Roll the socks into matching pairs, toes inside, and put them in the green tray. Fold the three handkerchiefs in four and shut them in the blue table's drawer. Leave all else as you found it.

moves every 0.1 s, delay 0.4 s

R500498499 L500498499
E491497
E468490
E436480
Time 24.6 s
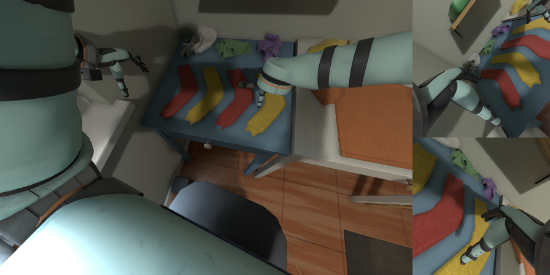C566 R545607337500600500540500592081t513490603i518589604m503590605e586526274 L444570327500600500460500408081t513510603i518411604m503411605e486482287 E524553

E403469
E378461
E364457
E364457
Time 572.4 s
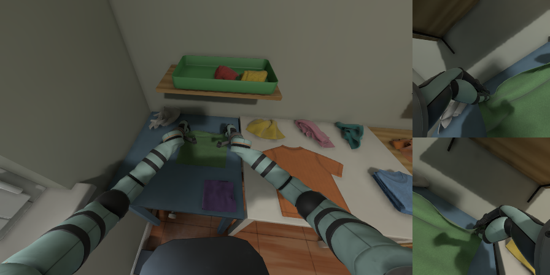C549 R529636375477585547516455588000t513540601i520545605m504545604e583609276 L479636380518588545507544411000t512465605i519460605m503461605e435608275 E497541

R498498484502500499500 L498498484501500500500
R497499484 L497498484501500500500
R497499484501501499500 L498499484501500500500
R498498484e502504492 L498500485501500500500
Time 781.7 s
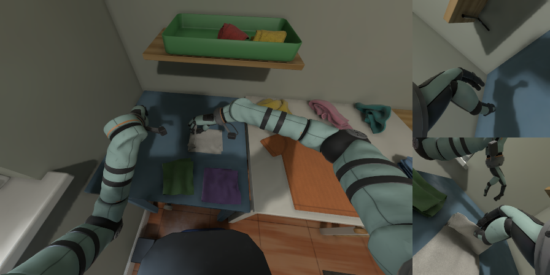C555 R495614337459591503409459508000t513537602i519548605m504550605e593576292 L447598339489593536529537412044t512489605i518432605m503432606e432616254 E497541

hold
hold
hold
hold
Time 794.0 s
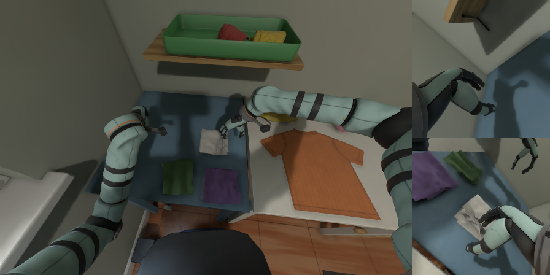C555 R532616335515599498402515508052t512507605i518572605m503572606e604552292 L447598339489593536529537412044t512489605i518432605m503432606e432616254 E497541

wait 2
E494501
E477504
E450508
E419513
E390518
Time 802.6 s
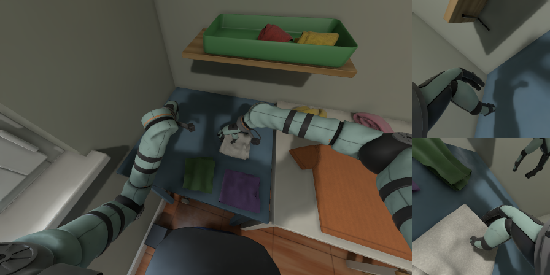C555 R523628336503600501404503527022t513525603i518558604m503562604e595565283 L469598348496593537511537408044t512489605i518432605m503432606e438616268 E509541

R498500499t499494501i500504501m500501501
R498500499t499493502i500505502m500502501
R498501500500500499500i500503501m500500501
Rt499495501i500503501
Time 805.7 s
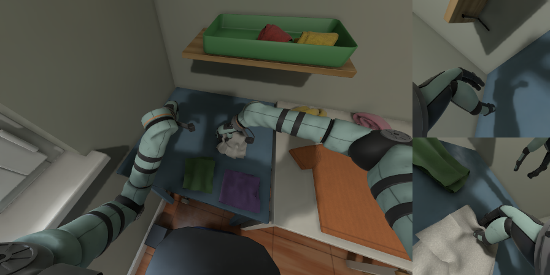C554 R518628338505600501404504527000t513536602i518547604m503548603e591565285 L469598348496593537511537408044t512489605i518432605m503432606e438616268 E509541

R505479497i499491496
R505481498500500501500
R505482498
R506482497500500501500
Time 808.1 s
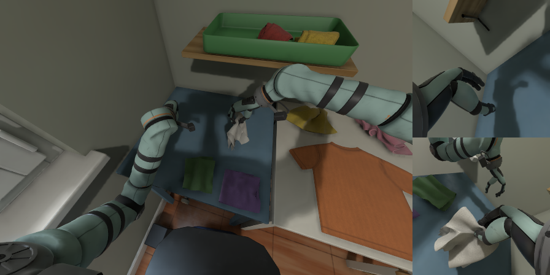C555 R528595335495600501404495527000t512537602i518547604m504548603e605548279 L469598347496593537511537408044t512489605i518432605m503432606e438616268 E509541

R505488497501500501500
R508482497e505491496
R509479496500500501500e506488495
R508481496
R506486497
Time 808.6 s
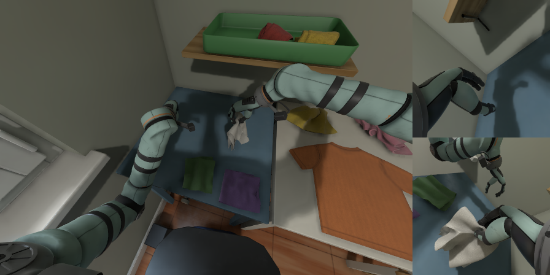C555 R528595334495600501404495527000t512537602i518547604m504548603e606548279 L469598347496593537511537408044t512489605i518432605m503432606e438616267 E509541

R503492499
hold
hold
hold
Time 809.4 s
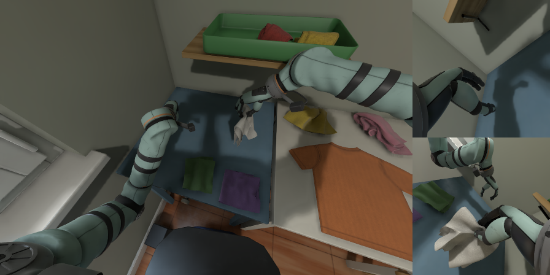C555 R533586333494600501404494527000t512537602i518547604m504548603e609543276 L469598347496593537511537408044t512489605i518432605m503432606e438616268 E509541

B451498519
R498497495501500500500 B444497522
B441496524
R501500501 B443496524
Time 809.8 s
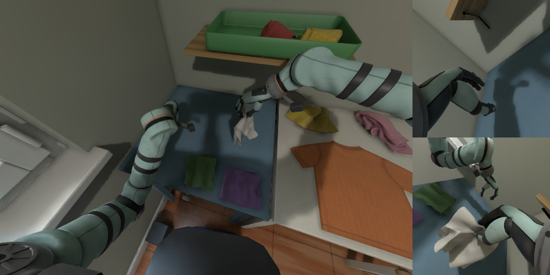C555 R533586332494600501404494527000t512537602i518547604m504548603e608542272 L469598346496593537511537408044t512489605i518432605m503432606e437615262 E509541

B448496521
B456497518
B468498513
B482499507
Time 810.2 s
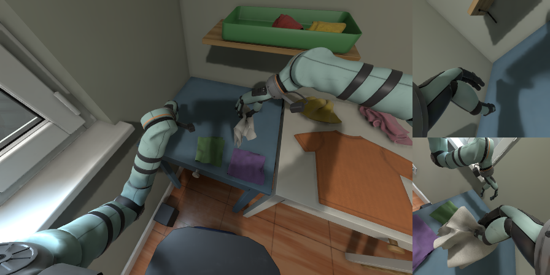C555 R533586333494600502404493527000t512537602i518547604m504548603e610543276 L469598347496593537511537408044t512489605i518432605m503432606e438616268 E509541

hold
hold
hold
hold
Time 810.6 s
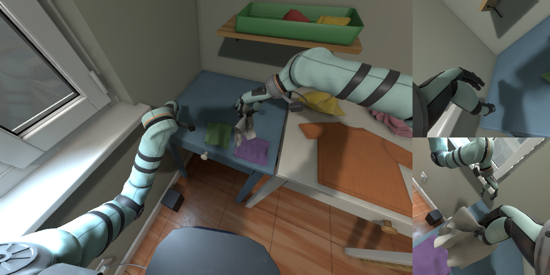C554 R533585334494600502404493527000t512537602i518547604m504548603e609543278 L470598348496593538511538408044t512489605i518432605m503432606e438616270 E509541

hold
hold
hold
hold
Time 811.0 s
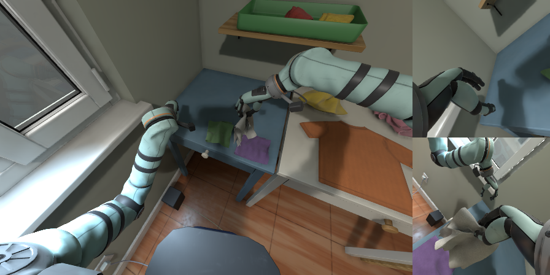C555 R533586333494600501404493527000t512537602i518547604m504548603e609543275 L469598347496593537511537408044t512489605i518432605m503432606e438616267 E509541

hold
hold
hold
hold
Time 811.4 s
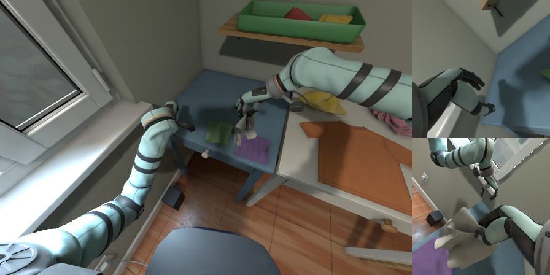C555 R533586333494600502404493527000t512537602i518547604m504548603e609543276 L469598348496593537511537408044t512489605i518432605m503432606e438616268 E509541

hold
L498507493500501498500t500501500i500499500m500499500
L496516486500502497500t500503500i500498500m500498500
L494524480500503495500
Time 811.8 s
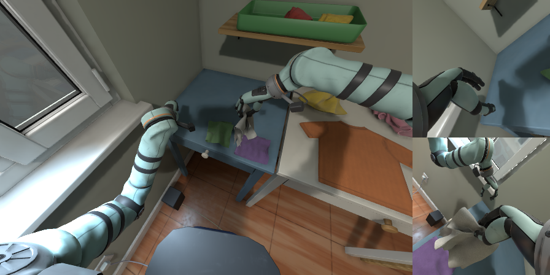C555 R533586333494600502404493527000t512537602i518547604m504548603e609543276 L469598347496593537511537408044t512489605i518432605m503432606e438616268 E509541

L493529477500503494500
L492529478500503495500e471505466
L492528480501503495500e470501469
L492527482501503495500
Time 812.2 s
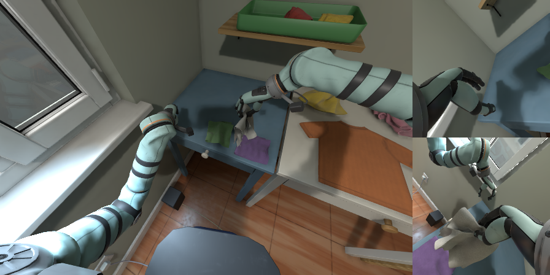C555 R533586333494600502404493527000t512537602i518547604m504548603e609543276 L468603343500593537511537408046t512490605i518431605m503431606e432619259 E509541

L492527482502502495500
L492527482504502496500
L492527482505503496500
L493527485507503497500
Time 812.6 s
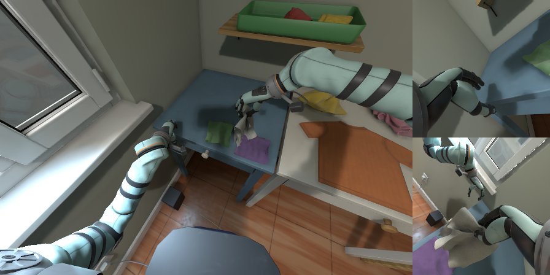C555 R533586333494600502404493527000t512537602i518547604m504548603e609543276 L466615336508592538510537408048t512491605i518431605m503430606e423620248 E509541

L494528488509503497500
L497525491511504498500e493495476
L501520494513505499500e500498480
L504516496513506499500
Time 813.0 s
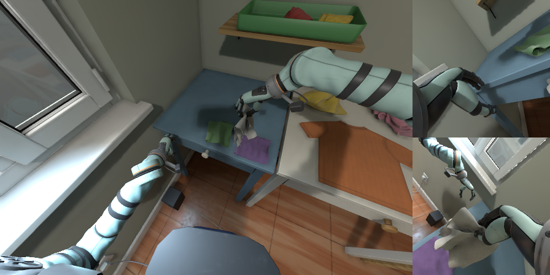C555 R533586333494600502404493527000t512537602i518547604m504548603e609543276 L462629327516589543508542410049t512491605i518430605m503430606e411618229 E509541

L505513497512506500500
L507509498512506500500
L509508499512507500500
L510507499512507500500
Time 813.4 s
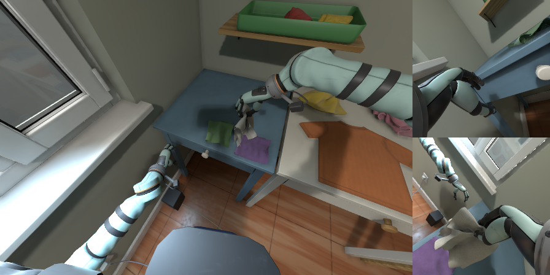C555 R533586334494600502404493527000t512537602i518547604m504548603e609543277 L462638325520581555505555417049t512491605i518430605m503430606e410617221 E509541

L511506497511508500500
L512506496510508500500e561504492
L512506496511508500500e540501501
L512504497512508499500e518502507
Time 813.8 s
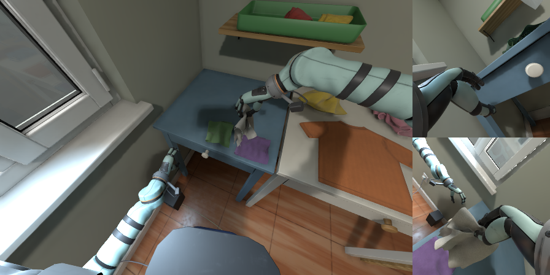C555 R533586334494600502404493527000t512537602i518547604m504548603e609543277 L466644325527568568496571430049t512491605i518430605m503430606e428621211 E509541

R499498499 L512503497511508498500e504503510
L511502497510509498500e496503512
L511502496510509498500e491503513
L511502495510509498500e488503514
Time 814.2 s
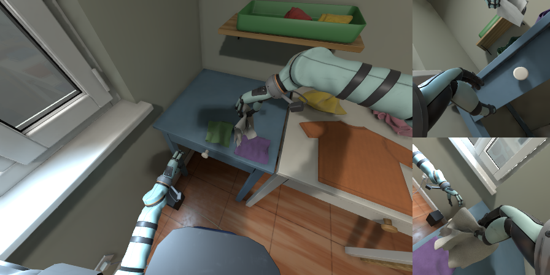C554 R533586334494600502404493527000t512537602i518547604m504548603e609543277 L471647324535557574488581443049t512491605i518430605m503430606e446622210 E509541

L509503494510509498500e486503515
L509502494509509497500e485503517
L509502494509510497500e484503518
L508502493510511496500e482502522
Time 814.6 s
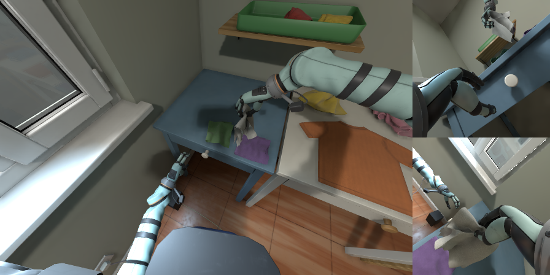C555 R533586334494600502404493527000t512537602i518547604m504548603e609543277 L476648323545545577485589457049t512491605i518430605m503430606e444623213 E509541

L505502491510512495500e482501524
L502501491508510495500e484500522
L501501493506508496500
L501500496
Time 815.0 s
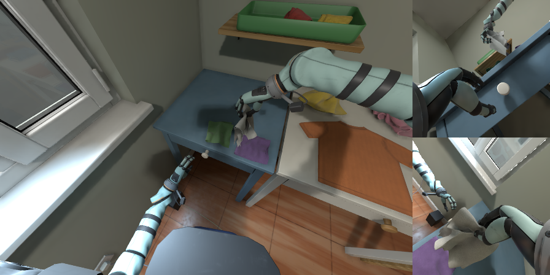C555 R533586334494600502404493527000t512537602i518547604m504548603e609543277 L481649320559530575484595475049t512491605i518430605m503430606e436624222 E509541

hold
hold
hold
hold
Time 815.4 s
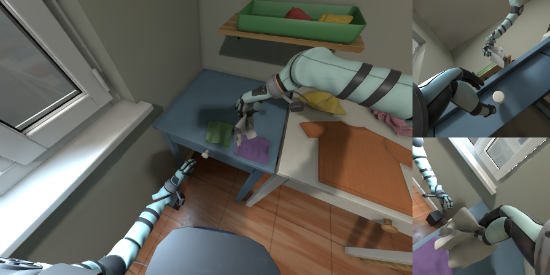C555 R533586333494600502404493527000t512537602i518547604m504548603e609543276 L483650316570517569488598488049t512491605i518430605m503430606e432624228 E509541

R500497499 L500497500
Re501503502 Le498506498
Re502506504 Le497511495
R499498499e503509505 L500498499e496515493
Re503509505 Le495517492
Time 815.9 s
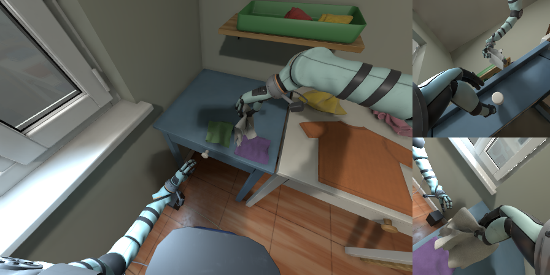C555 R533585333494600502404493527000t512537602i518547604m504548603e609543276 L483650316571518569488598488049t512491605i518430605m503430606e432624228 E509541

Re504511506 L500497499e495520492
Re504512506 Le495521493
Re503513506 Le496520494
Re503513507 Le496520495
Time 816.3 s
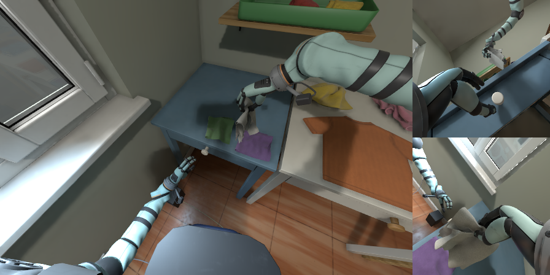C556 R532579330494600502404493527000t512537602i518547604m504548603e610539274 L482644313571518569487598487049t512491605i518430605m503430606e430622222 E509541

R500498499e502513506 L500498499e496519497
Re501512506 L500499499e497516498
R500499499e501509505 Le498513499
Re500507504 L499499499
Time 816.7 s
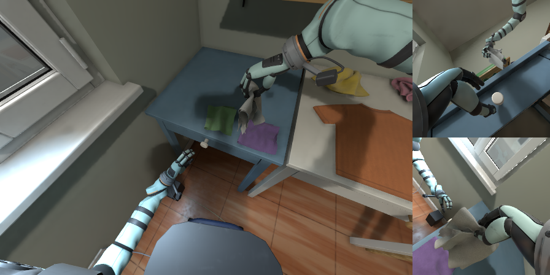C560 R531565323494600502404493527000t512537602i518547604m504548603e611531270 L481630305570518569487598487049t512491605i518430605m503430606e426618210 E509541

hold
L500499499
hold
hold
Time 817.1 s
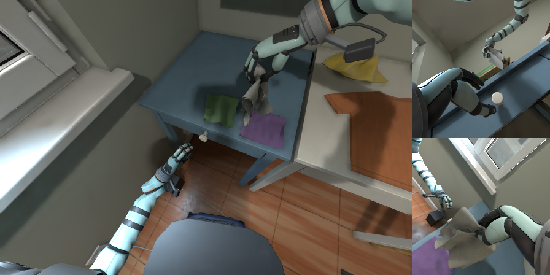C562 R530557318494600502404493526000t512537602i518547604m504548603e611526267 L480621300570518569487598487049t512491605i518430605m503430606e424615203 E509541

hold
hold
hold
L503499502501500499500
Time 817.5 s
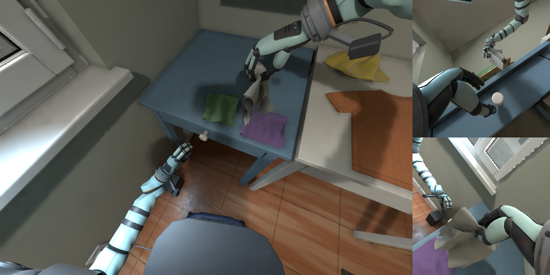C562 R530557318494600502404493526000t512537602i518547604m504548603e611527267 L480621300570518569488598488049t512491605i518430605m503430606e424616203 E509541

L507499505e503505510
L511500509502499499500e503506514
L514500512502498498500e505506518
L515500513502498498500e505505519
L514500511e504504519
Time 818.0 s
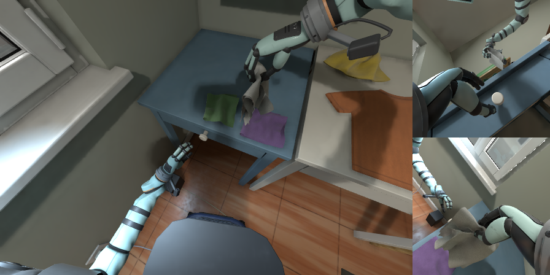C562 R530557318494600502404493526000t512537602i518547604m504548603e611527267 L481621301570516569488599488049t512491605i518430605m503430606e425616205 E509541

L511499510e502503516
L508499508500500500500e501502514
L507499507e501502513
L507498507e501502513
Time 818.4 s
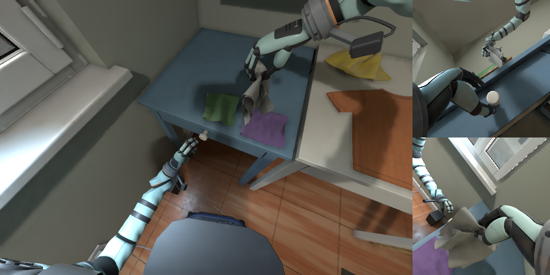C562 R530556317494600502404493526000t512537602i518547604m504548603e611526267 L487621306569513571491599491049t512491605i518430605m503430606e426618212 E509541

L506499506e501501512
L505499506e501501511
L503498504e501501508
L502499502e501501505
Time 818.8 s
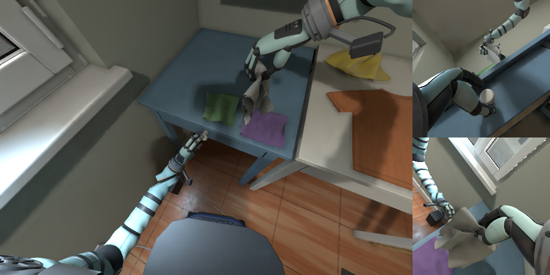C562 R530557317494600502404493526000t512537602i518547604m504548603e611526267 L491621310569512571491599491049t512491605i518430605m503430606e427619217 E509541

Le501500503
hold
hold
hold
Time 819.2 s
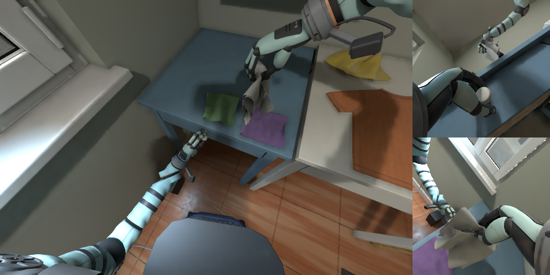C562 R530557317494600502404493526000t512537602i518547604m504548603e611526267 L493621313569512571491599491049t512491605i518430605m503430606e427619220 E509541

hold
Lt501497500i500503500m500503500
Lt501495500i500505500m500505500
Li500505500m500505500
Lt500495500i500505500m500506500
Lt500496500i500505500m500506500
Lt500496500i500505500m500503500
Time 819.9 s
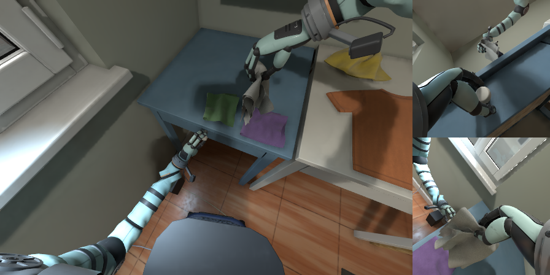C562 R530557317494600502404493526000t512537602i518547604m504548603e611526267 L493622313569513571491599491047t512490605i518432605m503431606e427619220 E509541

Lt500496500i500505500m500500499
Lt500495500i500501500
Lt500495500
Lt500495500
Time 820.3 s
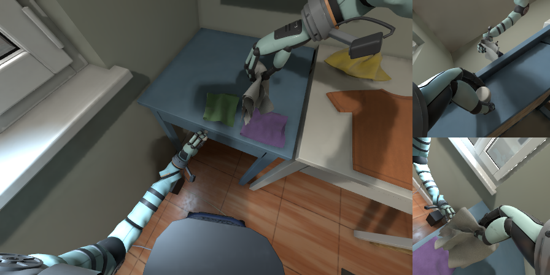C562 R530557317494600502404493526000t512537602i518547604m504548603e611526267 L493622313569513571491599491035t513485605i518438605m503437606e427619220 E509541

Lt500495500
Lt500496499i500504499m500501500
Lt501488497i499510498m500505499
Lt501481493i499514496m500507498
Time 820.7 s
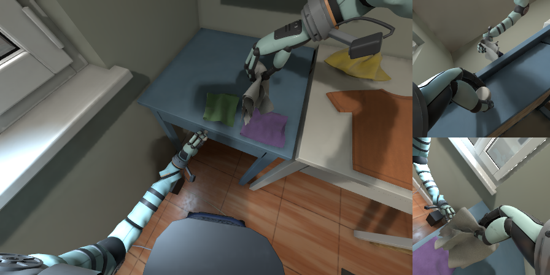C562 R530557318494600502404493526000t512537602i518547604m504548603e611526267 L493622313569513571491599491031t513480605i518438606m503436605e427619220 E509541

Lt501479493i499515496m500508498
Li499515496m501508498
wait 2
L498498497
L497498495
L495498491
L494498488
L493498487
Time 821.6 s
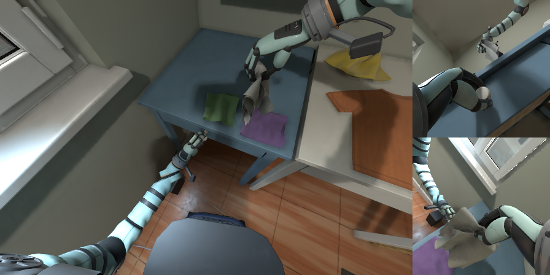C562 R530557317494600502404493526000t512537602i518547604m504548603e611526267 L493622313569513571491599491027t513478604i517440605m503437605e427619220 E509541

L493499488
L494499490
L495499492
hold
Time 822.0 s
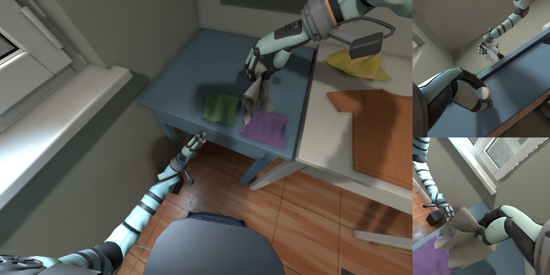C562 R530557317494600502404493526000t512537602i518547604m504548603e611526266 L492621309569513571491599491027t513478604i517440605m504437605e425618216 E509541

hold
hold
L497498496
L496498494
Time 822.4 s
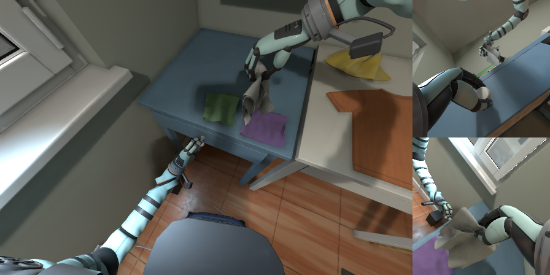C562 R530557317494600502404493526000t512537602i518547604m504548603e611526267 L490622306569513571491599491027t513478604i517440605m504437605e424618214 E509541

L494499490
L492499486
L490498482
L489499480
L488499478
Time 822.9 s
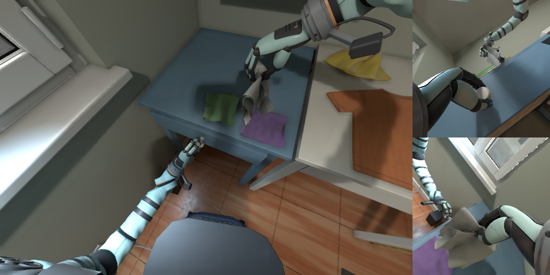C562 R530557317493600501404493526000t512537602i518547604m504548603e611526266 L489622304569513571491599491027t513478604i517440605m504437605e423617212 E509541

L487499476
L486499475
L486499475
L486499475
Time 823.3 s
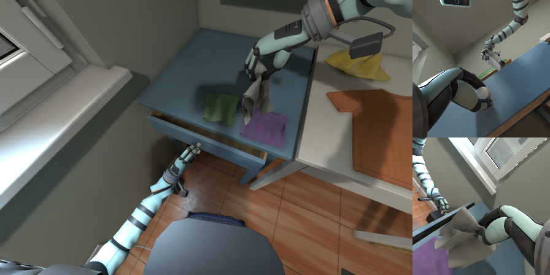C562 R530557317493600502404493526000t512537602i518547604m504548603e611526267 L486622297569513571491599491027t513478604i517440605m504437605e420615205 E509541

L486499476
L487499477
L488499479
L489499482
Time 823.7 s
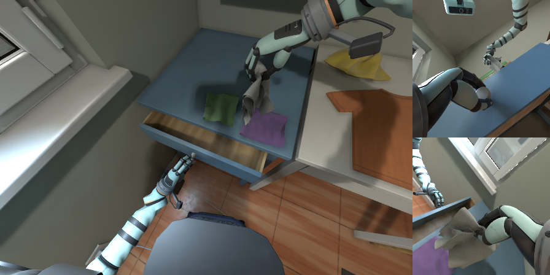C562 R530557318493600502404493526000t512537602i518547604m504548603e611526267 L481622286569513571491599491027t513478604i517440605m504437605e416611196 E509541

L490499485
L492499489
L494499493
L495499496
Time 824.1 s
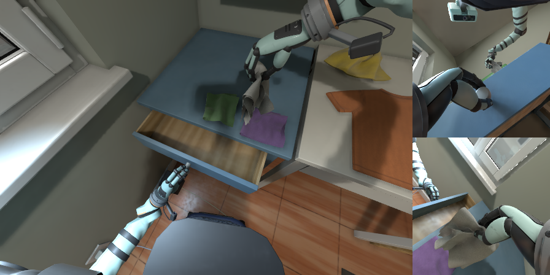C562 R530557318493600502404493526000t512537602i518547604m504548603e611526267 L477622278569513571491599491027t513478604i517440605m504437605e413606189 E509541

hold
hold
L495499496
L494499493500501500500
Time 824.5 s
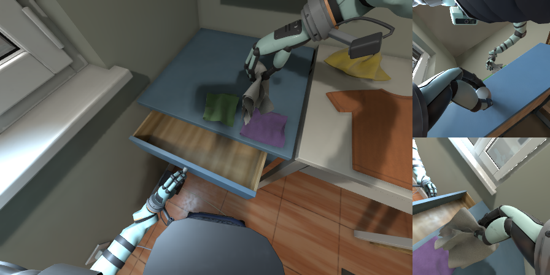C562 R530557318493600502404493526000t512537602i518547604m504548603e611526267 L475622275569513571491599491027t513478604i518440605m504437605e412605187 E509541

L492499489500502500500
L490499486499503500500
L490499485499503500500
L490499486500503500500
L491499488
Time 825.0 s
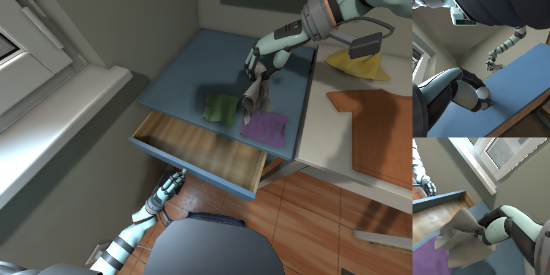C562 R530557318493600502404493526000t512537602i518547604m504548603e611526267 L474622273570513570491599491027t513478604i518440605m504437605e411603186 E509541

L493499491499502500500
hold
L496499498
hold
